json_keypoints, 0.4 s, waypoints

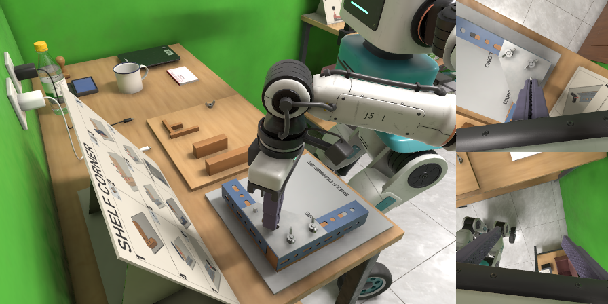R 349 -380 296, 0 0 -100, 0 -100 0, 128. L 453 461 88, 0 0 -100, 54 84 0, 3. Base. Camera 570 831 548, -8 -77 -63, -99 11 0
{"right": {"points": [349.3, -380.5, 416.2, 349.3, -306.5, 296.3, 349.3, -454.5, 296.2]}, "left": {"points": [453.2, 461.2, 207.6, 459.4, 470.6, 87.6, 447.1, 451.7, 87.6]}, "base": [0.0, 0.0, 0.000]}

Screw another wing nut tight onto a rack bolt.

{"right": {"points": [349.5, -380.3, 416.1, 349.5, -306.2, 296.1, 349.4, -454.2, 296.1]}, "left": {"points": [453.0, 461.3, 205.5, 463.1, 462.6, 85.5, 443.3, 460.0, 85.5]}}
